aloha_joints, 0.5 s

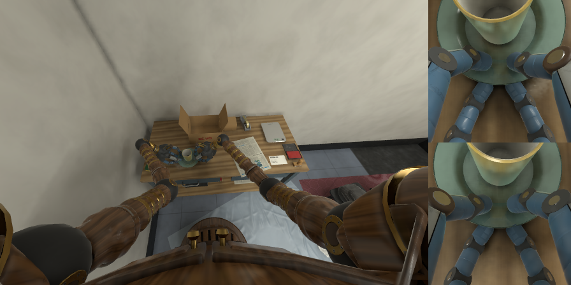R joints 21 24 -54 67 57 -63 60, 660 81 28, 5 64 -76, 73 -54 -41, 32, tips 0 -26 179, 26 0 179, 0 26 179, -24 0 178. L joints -20 28 63 66 9 -101 9, 659 234 27, 5 -64 -77, -74 -54 40, 31, tips 0 25 179, 26 0 179, 0 -26 179, -24 1 178. Torso joints 521. Camera 109 -4 995, 57 -4 -82, -7 -100 0
[-0.356, 0.488, 1.101, 1.150, 0.157, -1.766, 0.151, 0.16, 0.000, 0.025, 0.179, 0.026, 0.000, 0.179, 0.000, -0.026, 0.179, -0.024, 0.001, 0.178, 0.359, 0.415, -0.943, 1.177, 0.988, -1.108, 1.054, 0.17, 0.000, -0.026, 0.179, 0.026, 0.000, 0.179, 0.000, 0.026, 0.179, -0.024, 0.000, 0.178, 0.521]

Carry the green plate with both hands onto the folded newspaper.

[-0.364, 0.485, 1.104, 1.153, 0.163, -1.764, 0.155, 0.05, 0.000, 0.014, 0.179, 0.014, 0.000, 0.179, 0.000, -0.014, 0.179, -0.014, 0.000, 0.179, 0.351, 0.415, -0.941, 1.173, 0.988, -1.100, 1.057, 0.07, 0.000, -0.014, 0.179, 0.014, 0.000, 0.179, 0.000, 0.017, 0.179, -0.026, 0.001, 0.179, 0.521]
